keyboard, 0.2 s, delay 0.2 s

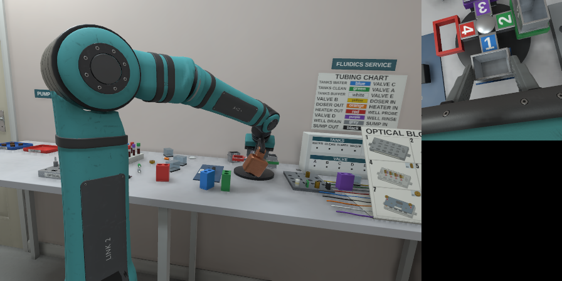R 208 211 871, 8 79 61, 99 1 -15, 58. Base. Camera 312, 1 17 99, 100 -5 0

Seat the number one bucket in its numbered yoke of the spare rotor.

> x5
